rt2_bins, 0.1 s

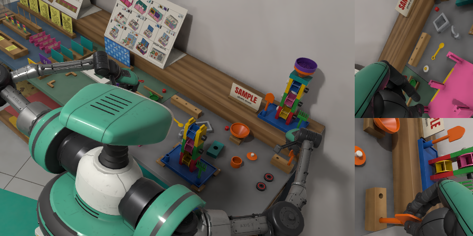R 733 -288 113, 30 -26 -92, 64 77 -1, 0, tips 15 40 124, 24 54 125, 6 54 125, -10 40 59, -21 40 54. L 440 318 198, 11 23 -97, -91 41 -1, 0, tips 15 -37 124, 16 -57 126, 6 -44 74, -10 -40 66, -21 -39 59. Base. Camera -321 -446 1079, 61 42 -67, 63 -77 10

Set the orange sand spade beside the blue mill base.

0 128 128 134 128 128 128 255 128 128 128 128 128 128 128 128 128 128 128 128 128 128 128 128 128 128 128 128 128 255 128 128 128 128 128 128 128 128 128 128 128 128 128 128 128 128 128 128
